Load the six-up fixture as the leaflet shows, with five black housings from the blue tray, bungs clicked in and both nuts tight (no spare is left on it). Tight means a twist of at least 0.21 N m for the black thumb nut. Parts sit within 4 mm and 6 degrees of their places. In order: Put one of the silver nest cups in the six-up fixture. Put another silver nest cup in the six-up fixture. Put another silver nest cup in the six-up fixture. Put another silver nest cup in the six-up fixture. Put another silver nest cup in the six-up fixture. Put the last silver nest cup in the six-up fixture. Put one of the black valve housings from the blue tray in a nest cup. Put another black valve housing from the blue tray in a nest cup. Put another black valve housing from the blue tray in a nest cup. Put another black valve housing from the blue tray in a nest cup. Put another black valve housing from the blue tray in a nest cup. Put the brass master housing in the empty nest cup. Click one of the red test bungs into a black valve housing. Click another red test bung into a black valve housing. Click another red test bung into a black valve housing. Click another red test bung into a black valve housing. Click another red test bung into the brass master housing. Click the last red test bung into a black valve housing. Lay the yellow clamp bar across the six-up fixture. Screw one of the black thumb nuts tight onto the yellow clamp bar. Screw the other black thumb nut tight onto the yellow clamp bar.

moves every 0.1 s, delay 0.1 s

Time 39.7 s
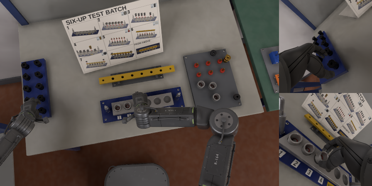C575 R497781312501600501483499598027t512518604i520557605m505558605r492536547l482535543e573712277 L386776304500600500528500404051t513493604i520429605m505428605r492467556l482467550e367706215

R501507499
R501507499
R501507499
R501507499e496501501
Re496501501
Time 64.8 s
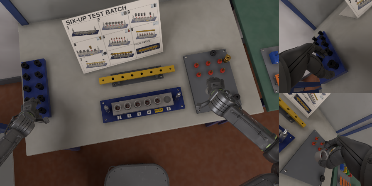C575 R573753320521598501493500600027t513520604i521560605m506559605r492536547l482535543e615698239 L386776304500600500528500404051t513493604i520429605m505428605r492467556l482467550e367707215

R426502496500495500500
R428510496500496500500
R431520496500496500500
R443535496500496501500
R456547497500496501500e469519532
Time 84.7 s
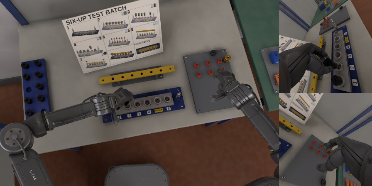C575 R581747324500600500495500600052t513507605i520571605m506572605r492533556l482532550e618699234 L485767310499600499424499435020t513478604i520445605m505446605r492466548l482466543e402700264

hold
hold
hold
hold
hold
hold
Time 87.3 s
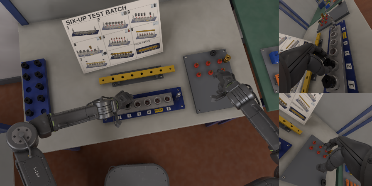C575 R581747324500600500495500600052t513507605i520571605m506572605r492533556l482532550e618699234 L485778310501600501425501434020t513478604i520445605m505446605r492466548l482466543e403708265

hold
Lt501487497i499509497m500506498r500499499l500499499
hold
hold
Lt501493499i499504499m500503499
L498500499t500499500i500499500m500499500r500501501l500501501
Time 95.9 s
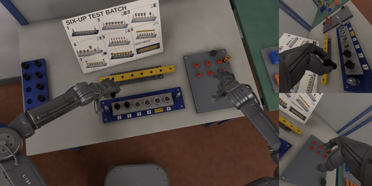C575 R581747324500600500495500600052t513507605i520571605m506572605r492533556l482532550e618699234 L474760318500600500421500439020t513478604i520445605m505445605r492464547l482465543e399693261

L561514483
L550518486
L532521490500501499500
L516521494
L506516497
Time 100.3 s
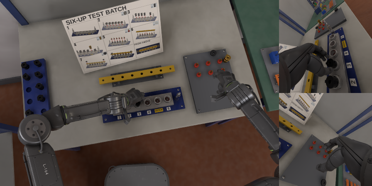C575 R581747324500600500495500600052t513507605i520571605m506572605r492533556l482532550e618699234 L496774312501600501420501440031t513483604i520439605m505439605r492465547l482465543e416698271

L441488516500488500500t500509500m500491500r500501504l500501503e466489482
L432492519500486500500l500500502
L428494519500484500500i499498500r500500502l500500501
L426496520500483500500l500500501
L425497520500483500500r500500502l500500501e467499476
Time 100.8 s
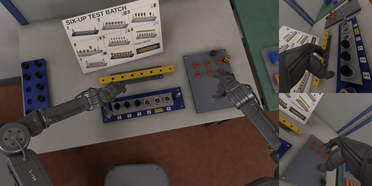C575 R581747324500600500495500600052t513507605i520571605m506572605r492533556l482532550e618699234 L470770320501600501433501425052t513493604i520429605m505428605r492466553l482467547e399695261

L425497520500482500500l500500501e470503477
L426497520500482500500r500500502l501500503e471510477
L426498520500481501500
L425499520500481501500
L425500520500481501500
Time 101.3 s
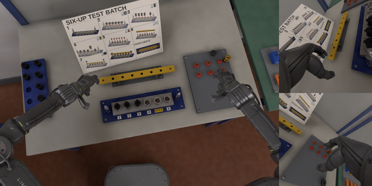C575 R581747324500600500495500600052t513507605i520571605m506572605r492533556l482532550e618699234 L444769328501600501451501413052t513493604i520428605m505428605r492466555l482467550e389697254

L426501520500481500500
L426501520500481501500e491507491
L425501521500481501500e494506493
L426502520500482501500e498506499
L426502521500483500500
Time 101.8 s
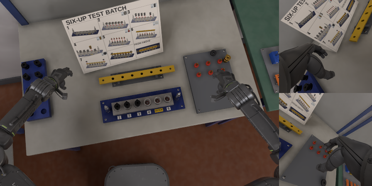C575 R581747324500600500495500600052t513507605i520571605m506572605r492533556l482532550e618699234 L415769336501600500475500403052t513493604i520428605m505428605r492466555l483467550e383700248

L426503521500483501500
L427504520500484501500
L433507519501485501500
L441509516501488501500
L457514512501491501500
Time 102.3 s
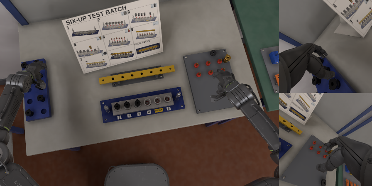C575 R581746324500600500495500600052t513507605i520571605m506572605r492533556l482532550e618699234 L387771345501600500496500400052t513493604i520428605m505428605r492466555l483467550e384705249

L473517507501494500500
L487515503
hold
hold
L500501499500500501500
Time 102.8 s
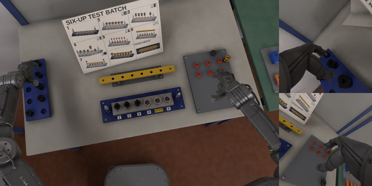C575 R581746324500600500495500600052t513507605i520571605m506572605r492533556l482532550e618699234 L377776347501600500503500400052t513493604i520428605m505428605r492466555l483467550e388712253

hold
hold
L501504501500498500500t500496500i500503500m500503500
L502509503500497500500t500491500i500509500m500508500
L502512503t500487500i500512500m500512500
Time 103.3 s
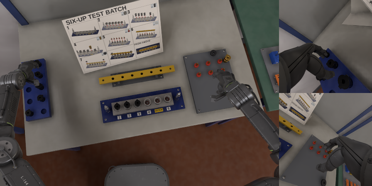C575 R581746324500600500495500600052t513507605i520571605m506572605r492533556l482532550e618699234 L377778348500600500504500400046t513490604i520431605m505431605r492466555l483467550e389713254

L501512502t500488500i500512500m500512500
L501510500t500490500m500510500
L500507499t500498500i500502500m500501500l500500499
Lt500501500i500501500m500501500l500501500
Lt500499500i500501500m500502500
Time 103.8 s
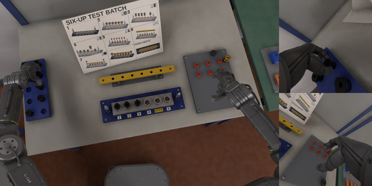C575 R581746324500600500495500600052t513507605i520571605m506572605r492533556l482532550e618699234 L378782349500600500506500400025t513479604i520442605m505442605r492466555l482467550e391715255

Lt500493499i500504499m500505499r500500499l500500499
Lt500492498i500504499r500500497l500500498
Lt500494499l501500498
L501498498t501493498i500504499m500504498l501500498
L501492498t501492498r500500498l501500498
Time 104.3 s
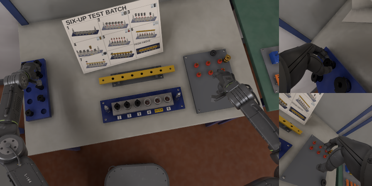C575 R581746324500600500495500600052t513507605i520571605m506572605r492533556l482532550e618699234 L377782349500600500506500400021t512478604i520444605m506444605r492466552l483468548e391716256

L501483499t501491498r500500498l500500498
L500470499500501500500t501490498i499506499m499505499r499500498l500500498e496482498
L502459498500503500500r499500498l500500498e494475498
L516454494499507500500r500500498e489471491
L532454490499509500500t501489497m500505498r500499498l500499498e488467487
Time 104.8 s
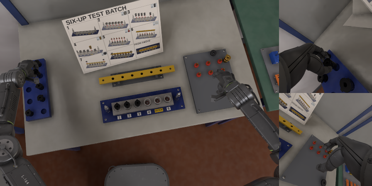C575 R581746324500600500495500600052t513507605i520571605m506572605r492533556l482532550e618699234 L378773349500600500504500400020t513478604i520444605m505445605r492466550l482467545e389711254

L550463485500512500500i499506498m500505498r500499498
L563473482500513500500t502487496i499507498m500506498
L571482480500514500500t502486496i499508498r500499499l500499499
L574488479499515500500
L576492479499516499500e502487500
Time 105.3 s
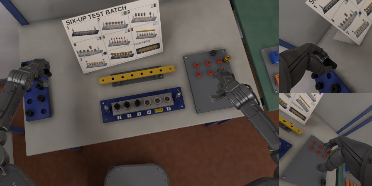C575 R581746324500600500495500600052t513507605i520571605m506572605r492533556l482532550e618699234 L401761343499600500486500401020t513477604i520444605m505446605r492465548l482466543e384698248

L576494478499516499500r500499499l500499499e505489504
L576496478500517499500e509488508
L576496478500517499500
L576497478500517499500
L576499478499517499500
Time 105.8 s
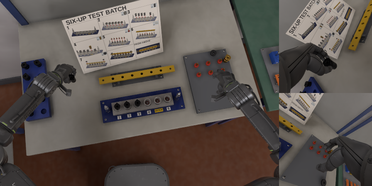C575 R581747324500600500495500600052t513507605i520571605m506572605r492533556l482532550e618699234 L431759335499600500465500406020t513477604i520444605m505446605r492464547l482465542e387694251

L577500479499517499500
L576501479500517499500e525495522
L576501479500517499500e528495523
L575501478500517499500e532494524
L575502478500516500500
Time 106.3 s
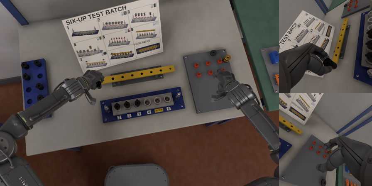C575 R581747324500600500495500600052t513507605i520571605m506572605r492533556l482532550e618699234 L458759328499600500446500416020t513477604i520444605m505446605r492464547l482465542e394692257

L575503478500516500500
L575504478500515500500
L575505479500515499500e544503524
L574506479500515499500e546504522
L572509479500514499500e549507521
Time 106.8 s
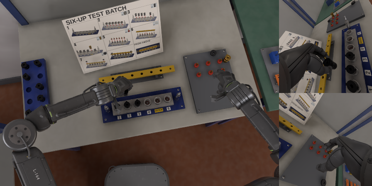C575 R581747324500600500495500600052t513507605i520571605m506572605r492533556l482532550e618699234 L487761320499600500430499429020t513477604i520444605m505446605r492464547l482465542e409691266

L564514481500512499500e547511518
L552518484500510499500
L534522489500507499500
L517522493
L506517497
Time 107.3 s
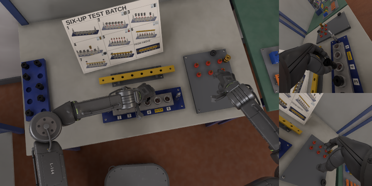C575 R581747324500600500495500600052t513507605i520571605m506572605r492533556l482532550e618699234 L509767315499600499420499440020t513477604i520444605m505446605r492464547l482465542e425695273

hold
hold
hold
hold
hold
L497501498500498499500
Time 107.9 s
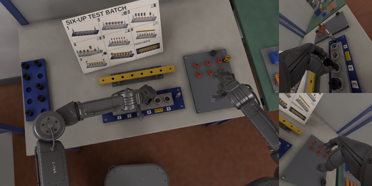C575 R581747324500600500495500600052t513507605i520571605m506572605r492533556l482532550e618699234 L510771314500600500420500440020t513477604i520444605m505446605r492464547l482465542e427698274

L495503498501496498500
L495506498501496497500
L497507498500497498500
L498507498
L499507498i498509497
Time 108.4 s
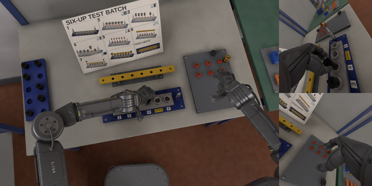C575 R581747324500600500495500600052t513507605i520571605m506572605r492533556l482532550e618699234 L509773314502600500422502437020t513477604i520444605m505446605r492464547l482465542e426699274

L499507498
L499508499
L499508499
L499509499
L499509498e504503501
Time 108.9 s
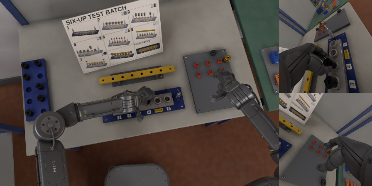C575 R581747324500600500495500600052t513507605i520571605m506572605r492533556l482532550e618699234 L509776314502600500422501437020t513477604i519445605m505446605r492464547l482465542e426702274

L499509498e504503501
Le503504501
L499503499
hold
hold
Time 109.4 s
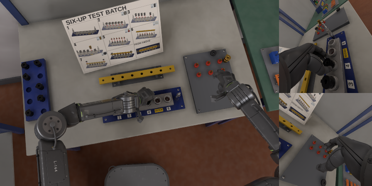C575 R581747324500600500495500600052t513507605i520571605m506572605r492533556l482532550e618699234 L509779314502600500422501437020t513477604i519445605m505446605r492464547l482465542e427703274

hold
Lt500493498i499504499m500503499
Lt499500500i500501500m500501500
L499499498t500501500i500499500m500499500
L499498498t500501500i500498500m500498500
L499491499t500501500i500497500m500497500
L497484499t500502500i500497500m500497500
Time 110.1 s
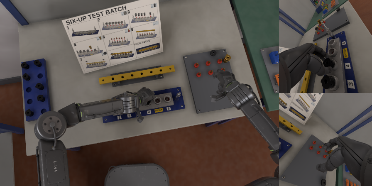C575 R581747324500600500495500600052t513507605i520571605m506572605r492533556l482532550e618699234 L509779314502600500422501437024t513480604i519443605m505444605r492464547l482465542e427703274

L488479502500501500500t500508500i500492500m500490500r500501503l500501503
L475479504t500513500i500487500m500486500
L458483509500502500500r500502506l501502505e470486490
L443487513500503500500r500500504l500501502
L433492516500503500500r500500502
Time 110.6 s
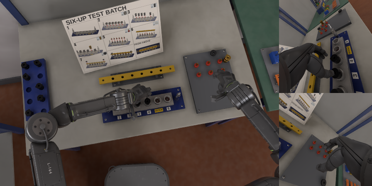C575 R581747324500600500495500600052t513507605i520571605m506572605r492533556l482532550e618699234 L501772316502600500421501438049t512491604i519430605m505430605r492466551l482467546e421699272

L429494517500504500500r500500502l500500501
L428496517
L427497517500504500500e457516477
Re499501502 L427497516500504501500r500500502l500500501e462517478
L426498514500504501500l500500501e466516477
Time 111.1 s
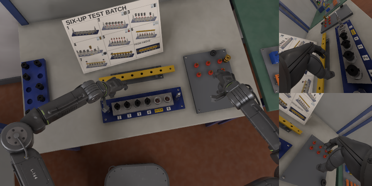C575 R581746324500600500495500600052t513507605i520571605m506572605r492533556l482532550e618698234 L471769324502600500418501442052t512493604i519428605m505429605r492466554l482467548e400702263

L425498511500504501500l500500502e469516477
L425498508500504500500e471514476
L425498503500505500500e473513475
L425499498501505500500e474511474
L425500492501504501500
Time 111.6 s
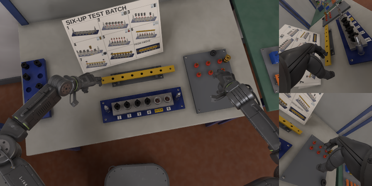C575 R581747324500600500495500600052t513507605i520571605m506572605r492533556l482532550e618699234 L442769327502600500415501447052t512493604i519428605m505429605r492466555l482467550e387707253

L426500487500504501500
L427501481500504501500
L429501476500504501500
L430502472500504500500e479503469
L431502470500504501500e481501469
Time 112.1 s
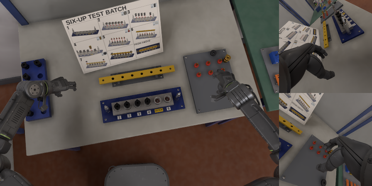C575 R581747324500600500495500600052t513507605i520571605m506572605r492533556l482532550e618699234 L416769322501600500413501451052t512493604i519428605m505429605r492466555l482467550e379710243

L432502468500504501500e484500472
L433502467500504501500
L433503467499504500500
L434505467
L439506470499503500500
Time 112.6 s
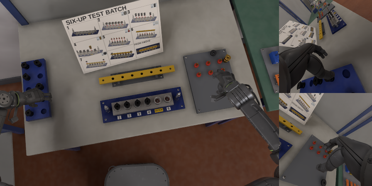C575 R581746324500600500495500600052t513507605i520571605m506572605r492533556l482532550e618698234 L389771310501600501410501456052t512493604i519428605m505429605r492466555l482467550e372710231

L447508474500502501500
L461513480500502501500
L476516487
L488513493
L495508497
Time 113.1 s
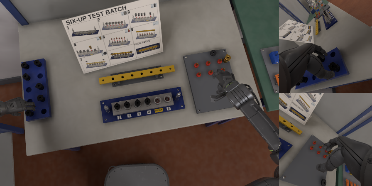C575 R580746324500600500495500600052t513507605i520571605m506572605r492533556l482532550e618698234 L371776301501600500409501458052t512493604i519428605m505429605r492466555l482467550e371713227

hold
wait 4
L501499499
L502499499
hold
hold
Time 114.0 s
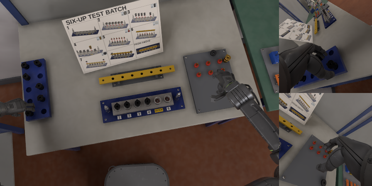C575 R581746324500600500495500600052t513507605i520571605m506572605r492533556l482532550e618698234 L371777301500600500409500458052t512493604i519428605m505429605r492466555l482467550e371713227

hold
L501504500t500496500i500503500m500503500
L501509500t500491500i500509500m500508500
L502513500t500487500i500512500m500512500
L501513500t500488500i500512500m500512500
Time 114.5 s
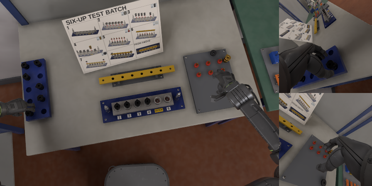C575 R581746324500600500495500600052t513507605i520571605m506572605r492533556l482532550e618698234 L371779302500600500409500458038t512486604i519436605m505436605r492466555l482467550e371714227

L501510499t500490500m500507500
L500506499t500497500i500502500m500502500
L500503499t500501500i500501500m500502500
Lt500499500i500501500
Lt501493498i500504499m500504499r500500499l501500499
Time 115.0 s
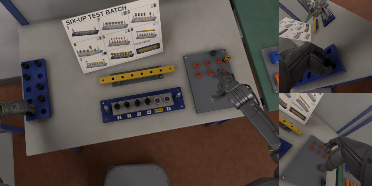C575 R581746324500600500495500600052t513507605i520571605m506572605r492533556l482532550e618698234 L371782302500600500409500458024t512480604i519442605m505443605r492466555l482467550e372715228

L501500499t501486497i500507499m500506498r500500497l501500498
Lt501488497
L501498499i499507498m500506498l500500498
L501493499t501488497i499507498r499500498l500500498
L500485499r499500498
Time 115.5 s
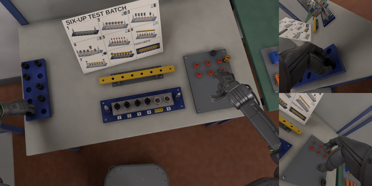C575 R581746324500600500495500600052t513507605i520571605m506572605r492533556l482532550e618698234 L372782302500600500409500458020t512477604i520444605m505445605r492466553l482467547e372715228

L500473499r500500498l500500498
L502462499500499500500r500500498e495484494
L513455502500498500500t501487496m500506498r500500498l500499498
L527454506500497500500i499507498r500500498
L544462510500497500500t502486496r500499498l500499498
